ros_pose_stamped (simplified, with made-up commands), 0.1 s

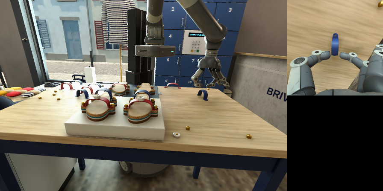R 499 -50 65, 0 0 -100, 61 79 0, 25, tips 0 -25 157, 30 121 160, 0 23 160, -30 124 158. Base. Camera 757 -825 284, -65 67 -36, 71 70 3
pose: {position: {x: 0.4989, y: -0.0503, z: 0.0648}, orientation: {x: -0.323, y: -0.946, z: 0.001, w: 0.002}}
gripper: {position: 0.0253}
thumb: {thumb_x: 0.0000, thumb_y: -0.0254, thumb_z: 0.1575}
index: {index_x: 0.0303, index_y: 0.1215, index_z: 0.1599}
middle: {middle_x: 0.0000, middle_y: 0.0232, middle_z: 0.1596}
ring: {ring_x: -0.0303, ring_y: 0.1240, ring_z: 0.1577}
base: {forward: 0.0000, left: 0.0000, turn_left: 0.000}

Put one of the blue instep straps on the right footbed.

pose: {position: {x: 0.4992, y: -0.0498, z: 0.0492}, orientation: {x: -0.323, y: -0.946, z: 0.001, w: 0.001}}
gripper: {position: 0.0249}
thumb: {thumb_x: 0.0000, thumb_y: -0.0253, thumb_z: 0.1575}
index: {index_x: 0.0303, index_y: 0.1261, index_z: 0.1558}
middle: {middle_x: 0.0000, middle_y: 0.0229, middle_z: 0.1597}
ring: {ring_x: -0.0303, ring_y: 0.1249, ring_z: 0.1571}
base: {forward: 0.0001, left: 0.0000, turn_left: 0.000}
